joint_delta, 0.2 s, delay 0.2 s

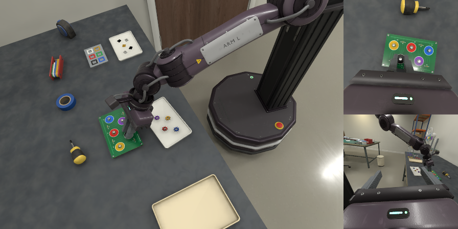R joints 59 38 -114 58 31 77 -120, 473 -99 193, -23 97 -7, 95 24 20, 110. L joints 33 14 -19 40 -9 -41 -142, 682 313 30, 48 14 -86, 27 -96 0, 16. Torso joints 888. Camera 584 669 646, -7 -52 -85, -97 24 -7

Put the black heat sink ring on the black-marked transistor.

R502502497505501498499500 L502500501496499503500512
